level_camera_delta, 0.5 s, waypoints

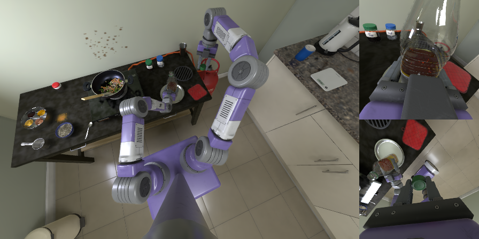R 135 527 540, -5 99 -15, 96 0 -28, 36. L -57 792 592, 19 25 95, 98 0 -20, 76. Camera 917, 0 93 37, 100 0 0

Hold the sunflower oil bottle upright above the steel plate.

R500500499500500500493 L500512500500500500494
